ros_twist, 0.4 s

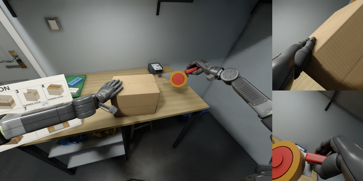R 587 -521 214, 65 17 -74, 74 6 67, 13, tips 13 32 124, 21 61 126, 3 57 125, -12 51 120, -28 58 108. L 526 -15 135, 37 -24 -90, -76 48 -44, 29, tips 50 -106 74, 27 -145 95, 4 -155 101, -18 -146 96, -40 -123 85. Base. Head -15 38. Camera 99 -24 558, 73 -20 -66, -25 -97 1

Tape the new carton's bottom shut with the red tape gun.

right_twist: {linear: {x: -0.047, y: 0.027, z: 0.049}, angular: {x: -0.43, y: -0.40, z: 0.38}}
right_gripper: {position: 0.000}
right_thumb: {thumb_x: 0.003, thumb_y: 0.000, thumb_z: -0.002}
right_index: {index_x: 0.000, index_y: 0.000, index_z: 0.000}
right_middle: {middle_x: 0.000, middle_y: 0.000, middle_z: 0.000}
right_ring: {ring_x: 0.000, ring_y: 0.000, ring_z: 0.000}
right_little: {little_x: 0.000, little_y: 0.000, little_z: 0.000}
left_twist: {linear: {x: 0.000, y: 0.000, z: 0.000}, angular: {x: 0.00, y: 0.00, z: 0.00}}
left_gripper: {position: 0.028}
left_thumb: {thumb_x: -0.002, thumb_y: 0.000, thumb_z: 0.001}
left_index: {index_x: 0.001, index_y: -0.002, index_z: 0.002}
left_middle: {middle_x: 0.002, middle_y: -0.003, middle_z: -0.003}
left_ring: {ring_x: 0.001, ring_y: 0.002, ring_z: 0.004}
left_little: {little_x: 0.000, little_y: 0.000, little_z: 0.000}
cmd_vel: {linear: {x: 0.000, y: 0.000}, angular: {z: 0.000}}
head: {pan: 0.00, tilt: 0.00}
